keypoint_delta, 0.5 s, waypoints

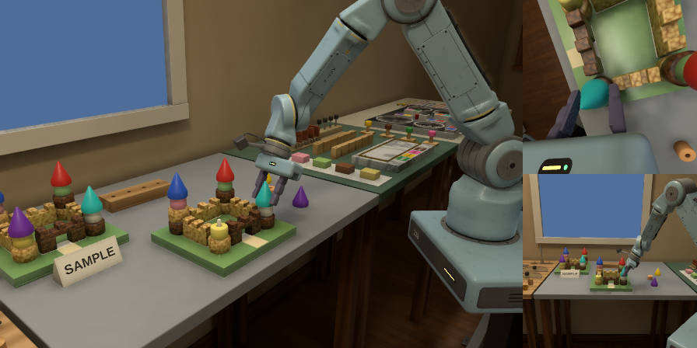R -1 350 879, -35 86 -37, -71 2 70, 41. Camera 439, 0 33 95, 100 -1 0

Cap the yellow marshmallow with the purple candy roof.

R497497502511500491490500512
